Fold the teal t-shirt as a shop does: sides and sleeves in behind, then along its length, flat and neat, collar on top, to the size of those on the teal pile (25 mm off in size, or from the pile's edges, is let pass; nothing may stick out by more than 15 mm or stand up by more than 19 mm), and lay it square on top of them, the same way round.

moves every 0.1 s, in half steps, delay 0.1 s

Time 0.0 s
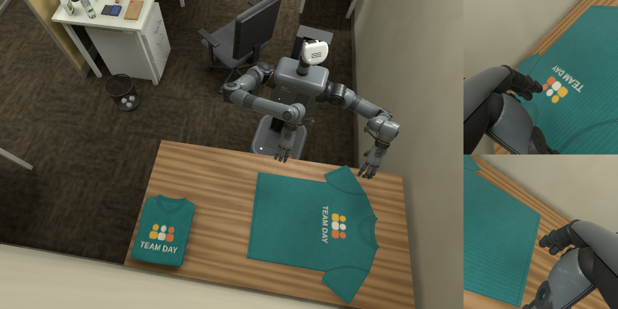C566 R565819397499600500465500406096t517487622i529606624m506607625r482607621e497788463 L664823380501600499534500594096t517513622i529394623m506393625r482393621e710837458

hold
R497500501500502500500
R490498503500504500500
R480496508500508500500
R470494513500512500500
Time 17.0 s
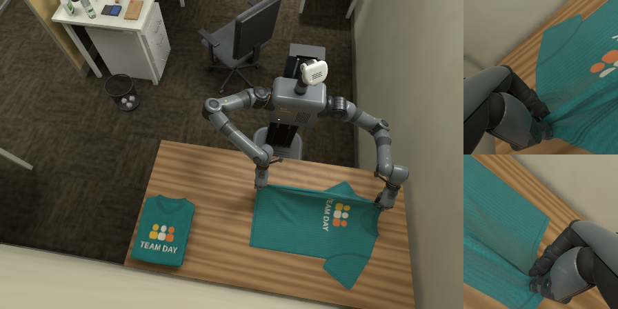C566 R538861364500600500483500401000t516536624i524550625m506551625r487548620e472792441 L690859339500600500516500599001t516465624i524447626m506447625r487451622e707845444

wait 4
R499500502
hold
hold
hold
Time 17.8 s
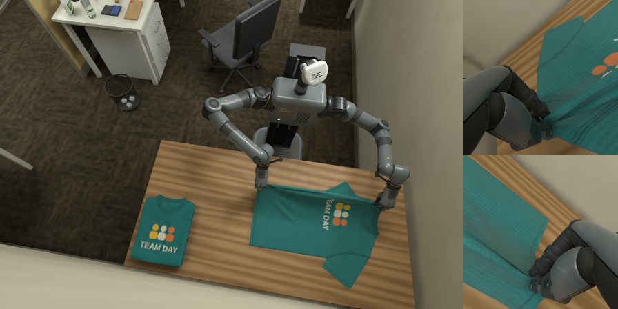C566 R538860364500600500483500401000t516536624i524550625m506551625r487548620e472792441 L690858338500600500516500599001t516465624i524447626m506447625r487451622e707845444

hold
R498494499 L500494500
R496488499 L498486499
R494478500497500501500 L496476499497500501500
R491466501496500501500 L494466500496500501500
R489454500494500500500e496480522 L491454501494502500500
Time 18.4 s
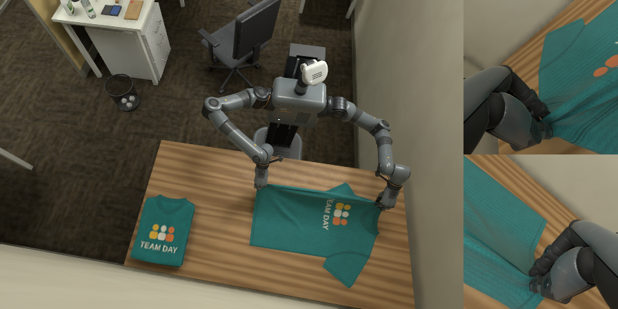C566 R537857364500600500483500401000t516536624i524550625m506551625r487548620e471791442 L689856338500600500516500599001t516465624i524447626m506447625r487451622e708844443

R487444502493500502500 L489444500493502502500
R487440502493500502500t506535483 L487440502493500502500
R484440503491500501500 L485438501491500501500
R482440502490500503500 L485440501491500501500
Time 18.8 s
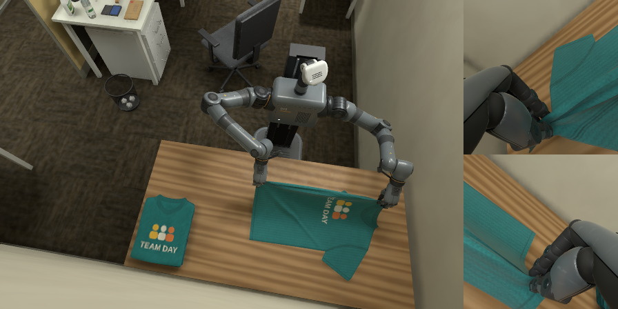C566 R535846364499600495483495402000t516536624i524550625m506551625r487548620e470787447 L687844338499600495517505598001t516465624i524447626m506447625r487451622e708841442

R482440504491500501500 L484440503490500503500
R482440504491498501500 L484440503490500503500
R483442505491498501500 L484442503491500501500
R482442504490500503500 L483440505491500501500
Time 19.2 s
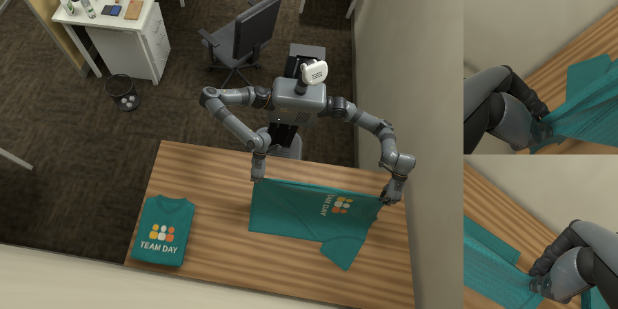C566 R531833364498599487484487402000t516536624i524550625m506551625r487548620e469785454 L683831338498599488516512598001t517465624i524447626m506447625r487451622e708839439

R482442504490500503500 L482442504491500501500
R481442506491500501500 L482442504491500501500
R478442507491500501500 L482442504489500502500
R476442507490500503500 L481442506489500502500
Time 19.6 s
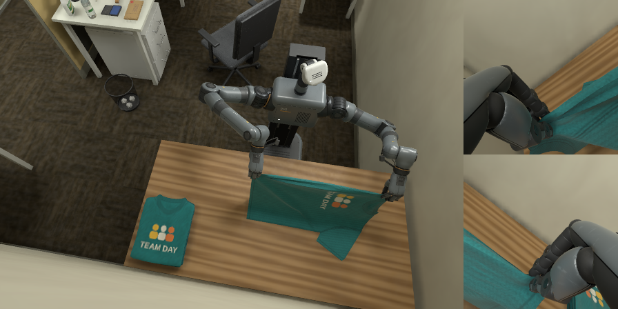C566 R527821365497598480484480403000t516536624i524550625m506551625r487548620e467784460 L679819339497598481516519597001t517465624i524447626m506447625r487451622e708835437

R476442507489500502500 L480442508489500502500i498524489
R478444509489500502500 L480444510489500502500e502478494
R477444511489500502500 L478442509489502502500
R474442512489500502500 L475442510489502502500
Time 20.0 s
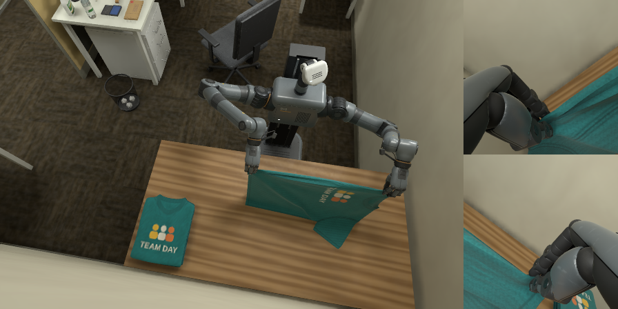C566 R522808366495596473484472405000t516536624i524550625m506551625r487548620e467784466 L675806340495596473516528595001t517465624i524447626m506447625r487451622e709831435

R474444514489500502500 L474442512489500502500
R472444513489500502500 L476444513489498502500
R474444514487500502500 L476444513487500502500
R473446516487500502500 L476446515487500502500
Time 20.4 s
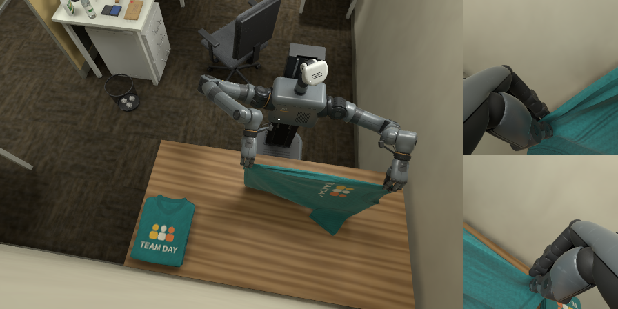C566 R516796368494593465485464408000t516536624i524550625m506551625r487548620e466784472 L669794343494593465515536592001t517465624i524447626m506447625r487451622e709826433

R472446518489500502500 L475448517489500502500
R471446515489500502500 L475446517489500502500
R473448516489500502500 L474446514487500502500
R472448518487500502500 L473448516487500502500
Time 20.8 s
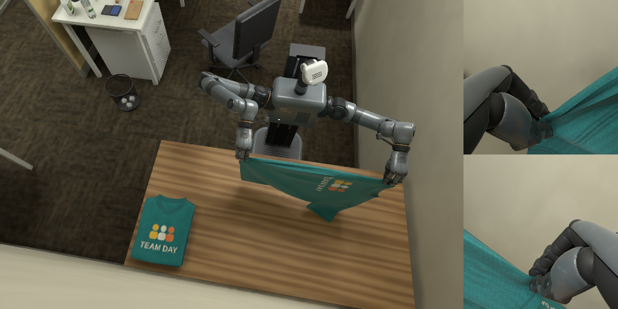C566 R510784371492590456486455412000t516536624i524550625m506551625r487548620e466785479 L664782346492590456515544588001t517465624i524447626m506447625r487451622e708821432

R472448520487500502500 L474448519489500502500
R473450522489500502500 L476450521489500502500
R474452525489500502500 L475452523489500502500
R473452529489500502500 L476452525489500502500e501470509
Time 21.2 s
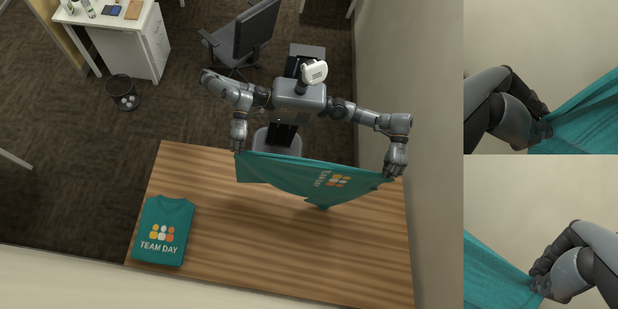C566 R505773375491585448486447416000t516536624i524550625m506551625r487548620e466787484 L658771349491585448514552584001t517465624i524447626m506447625r487451622e708815431

R473454533489500500500 L477452530489502502500
R473454535489502500500 L477454534489502502500
R475456534490500503500 L477456534489500502500
R479464529492500504500 L481464529491500501500
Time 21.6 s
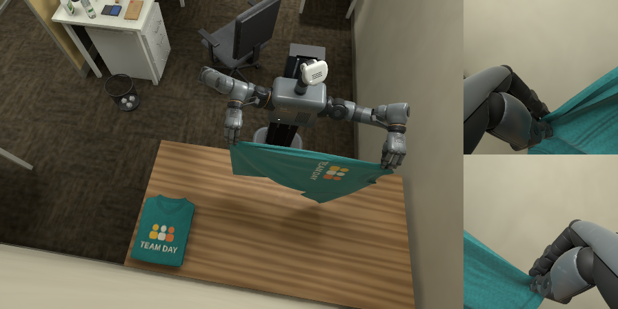C566 R499762381490580441486440421000t516536624i524550625m506551625r487548620e466789490 L652760356490580441514559579001t517465624i524447626m506447625r487451622e708809433

R483472524493500502500 L485470524493500502500
R488482517496500501500e498510506 L490480516496500501500
R492488510 L495488509
R496494505498500499500 L497496503
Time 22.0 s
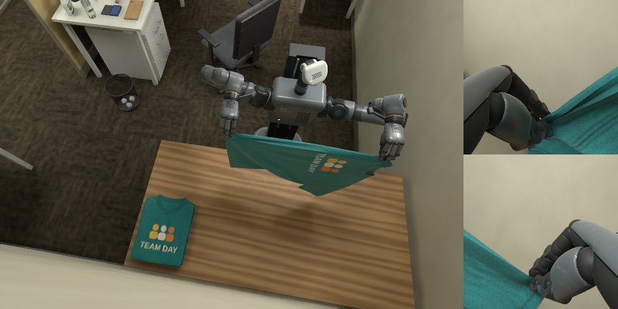C566 R495756387489577437487436424000t516536624i524550625m506551625r487548620e466791493 L649754361489577437513564576001t517465624i524447626m506447625r487451622e708805434

hold
R500500500
hold
hold
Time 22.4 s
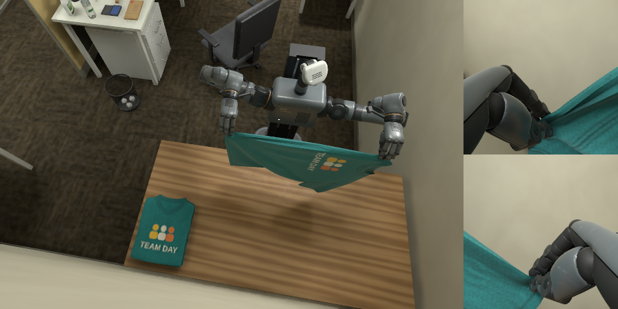C566 R495755387490577437487436424000t516536624i524550625m506551625r487548620e466791493 L648753361489577437513564576001t517465624i524447626m506447625r487451622e708804434

hold
hold
hold
hold
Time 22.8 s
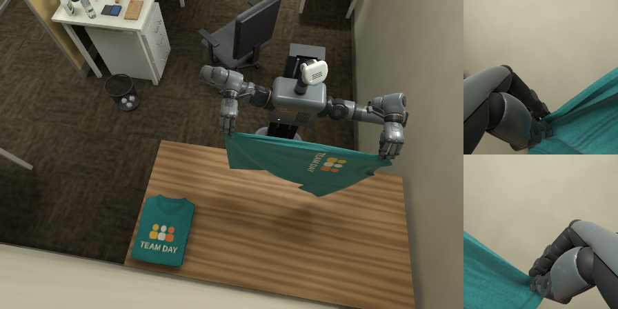C566 R495755387490577437487436424000t516536624i524550625m506551625r487548620e466791493 L648753361489577437513564576001t517465624i524447626m506447625r487451622e708804434

hold
hold
hold
hold
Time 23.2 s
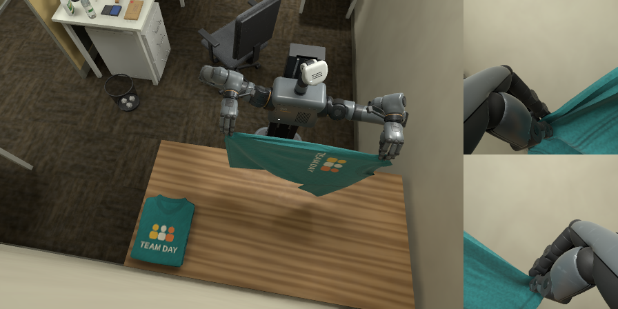C566 R495755387490577437487436424000t516536624i524550625m506551625r487548620e466791493 L648753361489577437513564576001t517465624i524447626m506447625r487451622e708804434

hold
hold
hold
hold
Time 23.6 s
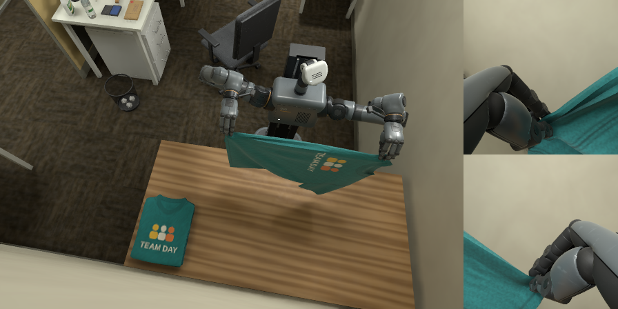C566 R495755387490577437487436424000t516536624i524550625m506551625r487548620e466791493 L648753361489577437513564576001t517465624i524447626m506447625r487451622e708804434

hold
hold
hold
hold
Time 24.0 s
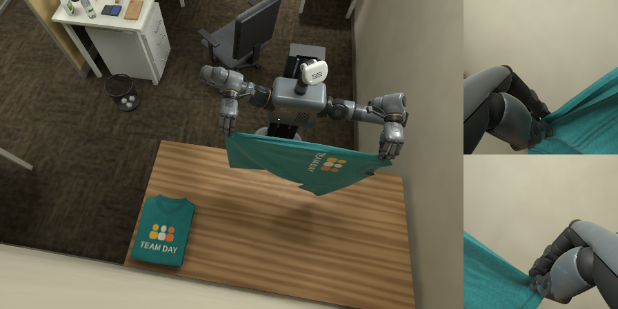C566 R495755387490577437487436424000t516536624i524550625m506551625r487548620e466791493 L648753361489577437513564576001t517465624i524447626m506447625r487451622e708804434

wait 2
B495500500
B484500500
B471500502
B458499507
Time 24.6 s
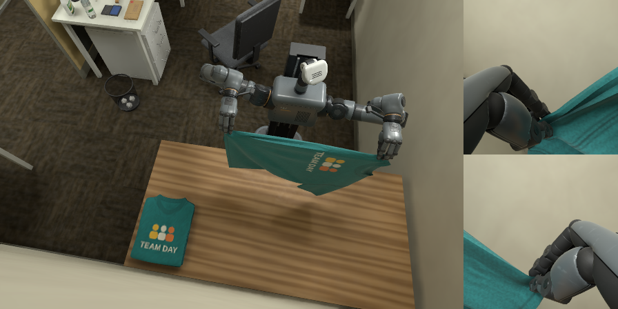C566 R494756391489577437486436424000t516536624i524550625m506551625r487548620e467791498 L647754363488578438515563576001t517465624i524447626m506447625r487451622e708804436

B448499510
B442498509
B439498507
B440498506
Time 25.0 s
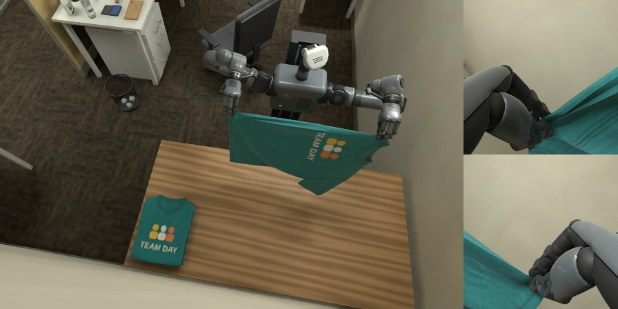C566 R499755415489577437487436424000t516536624i524550625m506551625r487548620e470791518 L652753388489577437514564576001t517465624i524447626m506447625r487451622e712804457

B444498503
B451498503
L501500496 B462498501
L500502494500500500500 B474498500
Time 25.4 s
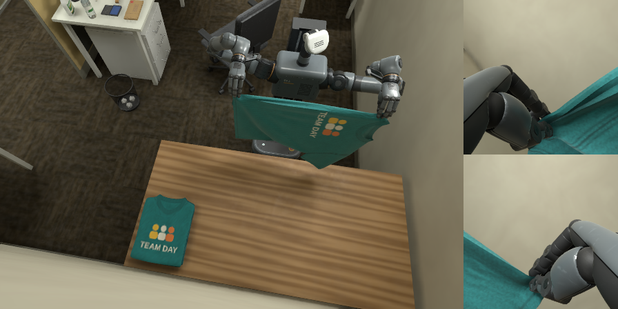C566 R504755438490576436488436425000t516536624i524550625m506551625r487548620e474791541 L657753412489577437513564576001t517465624i524447626m506447625r487451622e717804482

B488498498
hold
hold
hold
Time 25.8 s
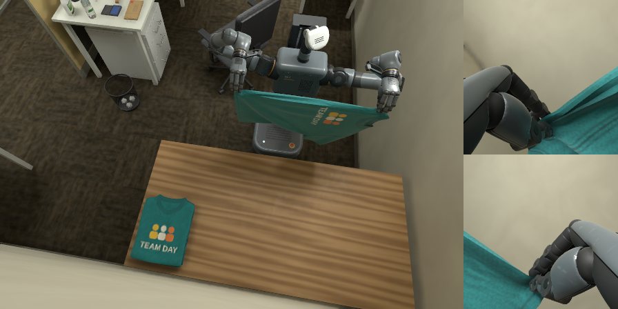C566 R505755441490577437488436424000t516536624i524550625m506551625r487548620e475791548 L658753416489577437513564576001t517465624i524447626m506447625r487451622e718804490

hold
L502496505
hold
hold
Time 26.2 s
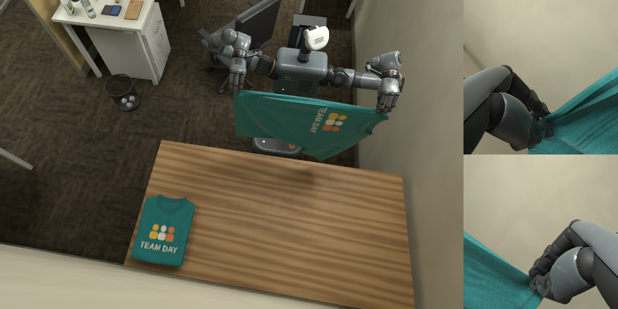C566 R504755442490577437487436424000t516536624i524550625m506551625r487548620e475791548 L658753416489577437513564576001t517465624i524447626m506447625r487451622e718804489

hold
hold
B500500500
hold
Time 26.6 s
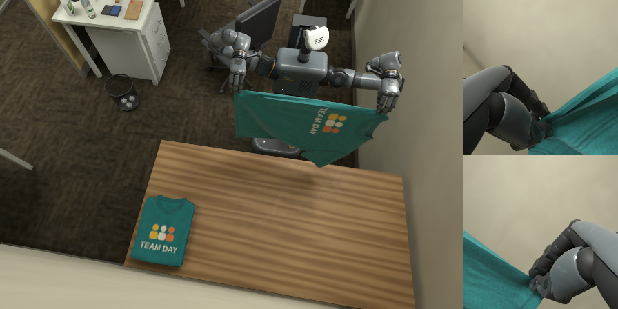C566 R504755442490577437487436424000t516536624i524550625m506551625r487548620e475791548 L658753416489577437513564576001t517465624i524447626m506447625r487451622e718804489

R500500500 L500500500
hold
hold
hold
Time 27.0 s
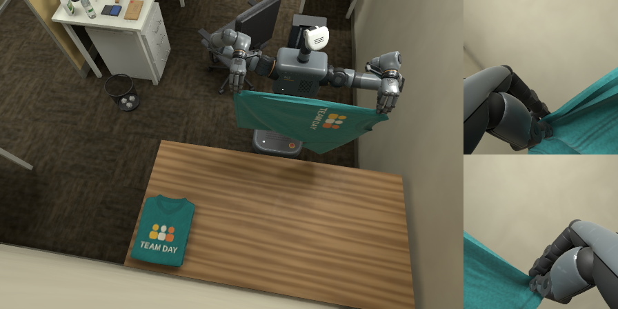C566 R504755442490577437487436424000t516536624i524550625m506551625r487548620e475791548 L658753416489577437513564576001t517465624i524447626m506447625r487451622e718804489

hold
hold
hold
hold
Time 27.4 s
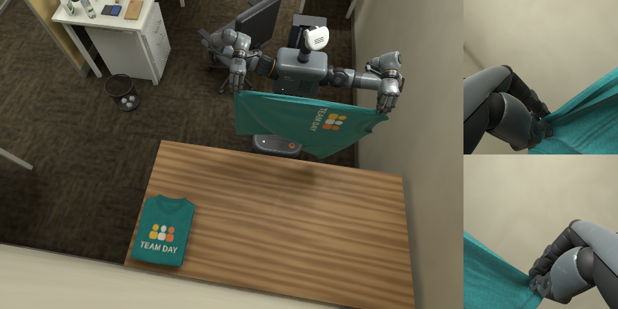C566 R504755442490577437487436424000t516536624i524550625m506551625r487548620e475791548 L658753416489577437513564576001t517465624i524447626m506447625r487451622e718804489

hold
hold
hold
hold
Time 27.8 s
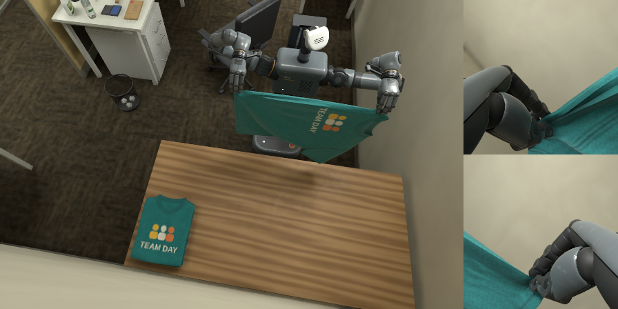C566 R504755442490577437487436424000t516536624i524550625m506551625r487548620e475791548 L658753416489577437513564576001t517465624i524447626m506447625r487451622e718804489

hold
hold
hold
hold
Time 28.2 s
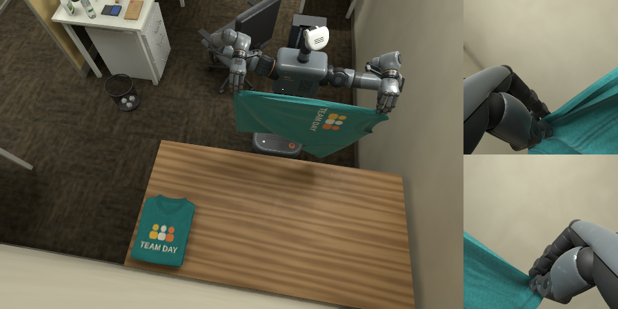C566 R504755442490577437487436424000t516536624i524550625m506551625r487548620e475791548 L658753416489577437513564576001t517465624i524447626m506447625r487451622e718804489

hold
hold
hold
hold
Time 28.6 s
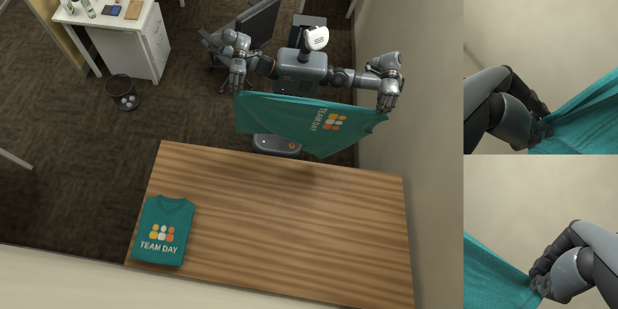C566 R504755442490577437487436424000t516536624i524550625m506551625r487548620e475791548 L658753416489577437513564576001t517465624i524447626m506447625r487451622e718804489

hold
hold
hold
hold
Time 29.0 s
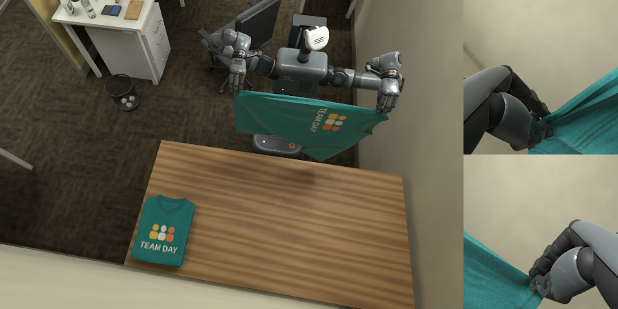C566 R504755442490577437487436424000t516536624i524550625m506551625r487548620e475791548 L658753416489577437513564576001t517465624i524447626m506447625r487451622e718804489

hold
hold
hold
hold
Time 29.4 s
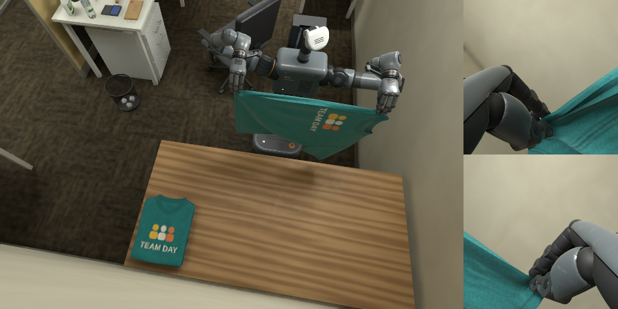C566 R504755442490577437487436424000t516536624i524550625m506551625r487548620e475791548 L658753416489577437513564576001t517465624i524447626m506447625r487451622e718804489

hold
hold
hold
hold
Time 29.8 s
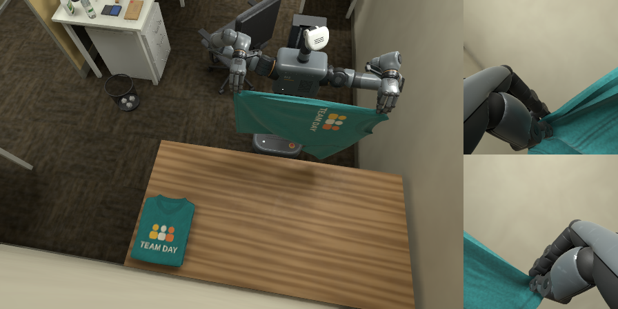C566 R504755442490577437487436424000t516536624i524550625m506551625r487548620e475791548 L658753416489577437513564576001t517465624i524447626m506447625r487451622e718804489

R500504500 L500504500
R500510500502502501500 L500512500502500501500
R498522499504502499500 L500524500504500499500
R500534500506500500500 L503534499505500498500
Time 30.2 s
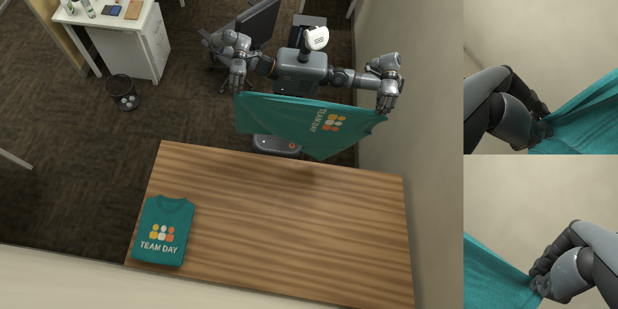C566 R504757442489577437487437424000t516536624i524550625m506551625r487548620e475791548 L657755416489578438513563576001t517465624i524447626m506447625r487451622e718805488

R499546497507500498500 L501546498507500498500
R499556497507500498500 L499556497507500498500
R499560497509500499500 L501560498509498499500
R498562495511500500500 L499562497509500499500
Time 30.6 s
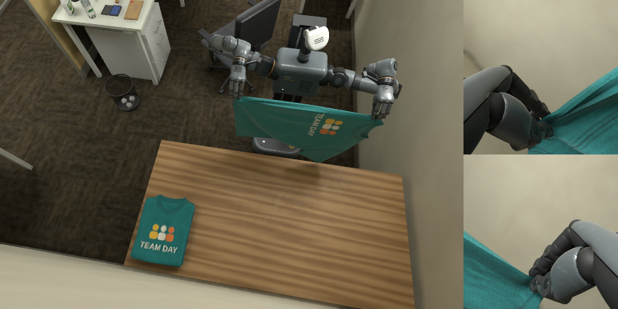C566 R504768441490581442486441421000t516536624i524550625m506551625r487548620e476793552 L657766415490581442514559579001t517465624i524447626m506447625r487451622e718813486

R498560495509500499500 L499562496510500497500
R498560493509500499500 L500562494511500498500
R498562493511500498500 L498560493511500498500
R497560490511500498500e499508504 L499560491510500497500
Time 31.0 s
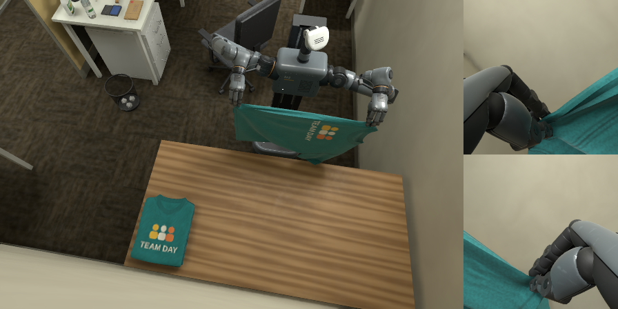C566 R504781440491585448486447416000t516536624i524550625m506551625r487548620e477795556 L657780414491585448514553584001t517465624i524447626m506447625r487451622e717822485

R497560484511500498500 L498560487510500497500
R495560479509500499500 L497560480511500500500
R496560475511500500500 L496560475511500500500
R494558475511500498500 L496560475511500498500
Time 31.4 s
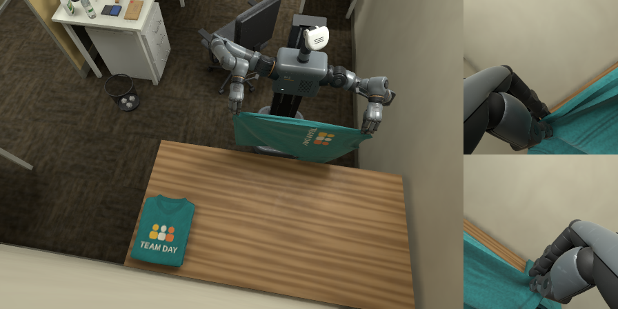C566 R503795437492589455485454413000t516536624i524550625m506551625r487548620e477796556 L657793411492589455515546588001t517465624i524447626m506447625r487451622e717829487

R493558472511500498500 L495558473511500498500
R494558470511500500500 L495556471511500498500
R494556468509500499500 L496556469510500497500
R494554468510500497500 L496556469510500497500
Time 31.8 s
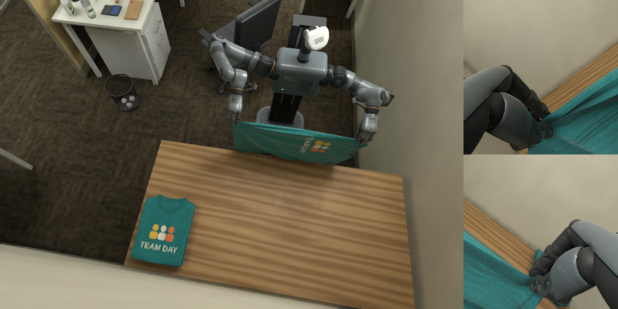C566 R502808431493592462485462409000t516536624i524550625m506551625r487548620e476794552 L656806405494592462516538591001t517465624i524447626m506447625r487451622e717831488

R494552468510500497500 L494554468509500499500
R495552466509500499500 L494550468509500499500
R493550466509500499500 L493550466509500499500
R492550463511500500500 L494550464509500499500e500486494
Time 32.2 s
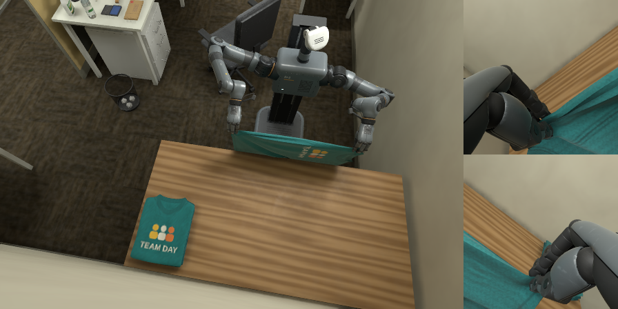C566 R501820424495595469484469406000t516536624i524550625m506551625r487548620e474792545 L655818398495595469516531594001t517465624i524447626m506447625r487451622e717831488

R493548459509500499500 L492548461510500497500e498484487
R492548457509500499500 L491546459510500497500
R490548456509500499500 L492546457509500499500
R492548457509500499500 L493546455509500499500
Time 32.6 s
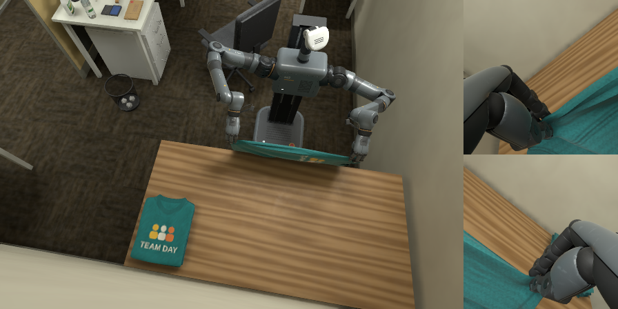C566 R500831415496597476484476404000t516536624i524550625m506551625r487548620e473791534 L653829389496597477517524596001t517465624i524447626m506447625r487451622e716829484

R493546455509500499500 L491546454509500499500m500511495
R493544455507500498500e504496446 L491546454507500498500
R491546454507502498500 L491546454507500498500
R491544454506502500500 L492546457506500500500t505464483
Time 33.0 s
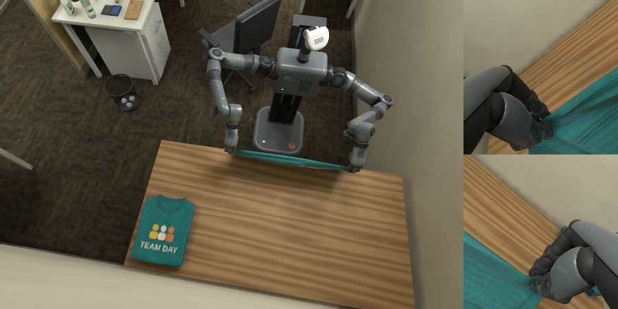C566 R498841405498599483484483403000t516536624i524550625m506551625r487548620e473791522 L652840380498599483517517597001t517465624i524447626m506448625r487451622e712831477

R492546457506500500500 L492546457506500500500m500512494
R494546458506500500500 L492546457507500498500
R492546457506500500500 L492544457505500498500
R492546457505500498500 L492546457505500498500
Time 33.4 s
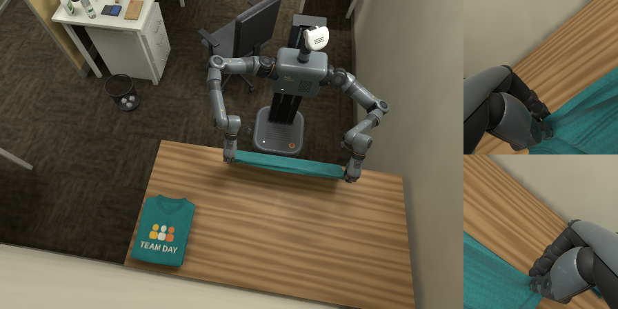C566 R497851396498599489483488402000t516536624i524550625m506551625r487548620e475792510 L650850370498599489517511598001t517465624i524448626m506448625r487451622e706835470

R492546457505500498500 L492546457504500499500
R492546457504500499500 L492546457504500499500
R492546457504500499500 L492546457504500499500
R493544455504500499500 L492546457504500499500
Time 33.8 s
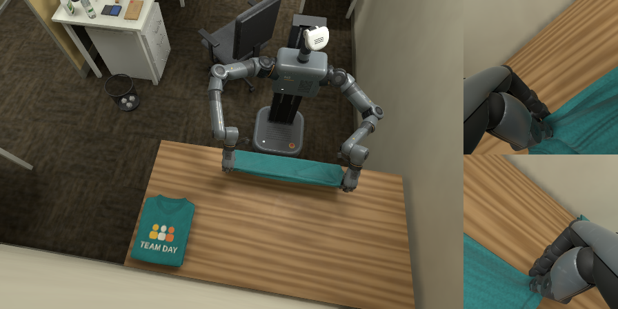C566 R495862387499600493483493402000t516536624i524550625m506551625r487548620e478797499 L648860361499600493517507598001t517465624i524448626m506448625r487451622e699838463

R493542455504500499500 L492544457505500498500
R491544454504500499500 L493544455505500498500
R490544456504500499500 L493542455504500499500
R491542459504500501500 L491542459503500499500
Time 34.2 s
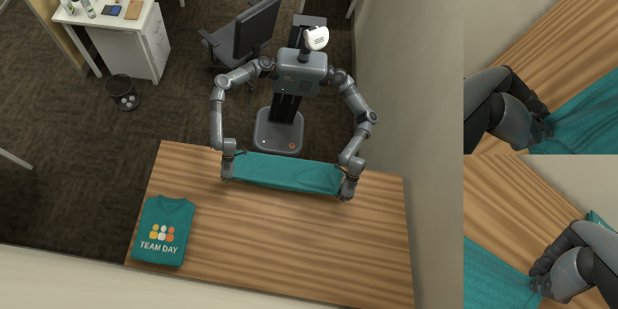C566 R493871377500600498483498401000t516536624i524550625m506551625r487548620e482803488 L647870351500600498517502599001t517466624i524448625m506448625r487451622e691840457

R494536464502500501500 L493534466503500499500
R495528473 L497526473
R496518482500500500500 L498518480
R498510489 L498510489
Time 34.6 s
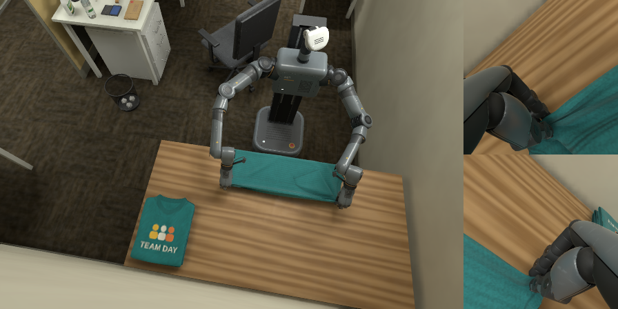C566 R492879370500600500484500401000t516536624i524550625m506551625r487548620e488811480 L645877344500600500517500599001t517466624i524448625m506448625r487451622e682841452

L499504496
hold
hold
hold
